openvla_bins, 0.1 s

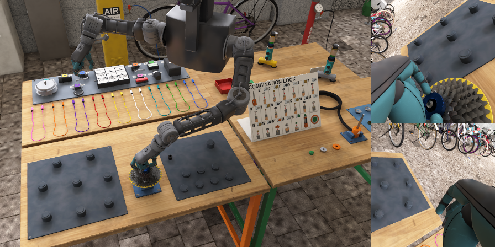R -472 -240 1678, -1 75 66, -60 52 -61, 38, tips 15 11 114, 15 83 114, 6 44 74, -10 40 66. L -180 199 1575, -2 76 64, 94 -21 28, 22, tips 17 -21 107, 17 -71 107, 6 -45 64, -10 -43 57. Base. Camera 1303, 2 -76 -65

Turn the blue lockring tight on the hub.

128 128 128 128 128 128 100 128 128 128 128 128 128 128 128 128 128 128 128 128 128 128 127 148 145 18 128 129 128 128 128 128 128 128 128 128 128 128 128 128 128
